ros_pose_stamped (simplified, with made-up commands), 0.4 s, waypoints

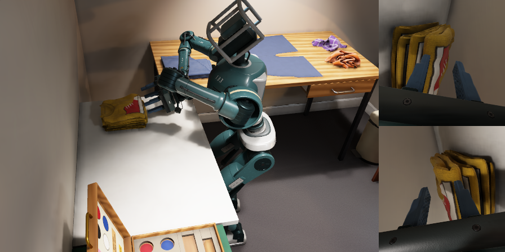R 462 -158 108, 93 16 -33, -32 -5 -94, 38. L 438 -30 105, 93 16 -33, 33 4 94, 37. Base. Camera 335 1350 1100, -6 -78 -63, -100 4 4
right_pose: {position: {x: 0.4622, y: -0.1578, z: 0.1081}, orientation: {x: -0.623, y: 0.525, z: -0.371, w: 0.445}}
right_gripper: {position: 0.0382}
left_pose: {position: {x: 0.4384, y: -0.0298, z: 0.1049}, orientation: {x: 0.530, y: 0.621, z: 0.444, w: 0.370}}
left_gripper: {position: 0.0369}
base: {forward: 0.0000, left: 0.0000, turn_left: 0.000}

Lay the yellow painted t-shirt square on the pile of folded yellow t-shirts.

right_pose: {position: {x: 0.4610, y: -0.1575, z: 0.0943}, orientation: {x: -0.600, y: 0.505, z: -0.397, w: 0.476}}
right_gripper: {position: 0.0352}
left_pose: {position: {x: 0.4359, y: -0.0310, z: 0.0905}, orientation: {x: 0.513, y: 0.599, z: 0.469, w: 0.397}}
base: {forward: -0.0002, left: 0.0000, turn_left: 0.000}
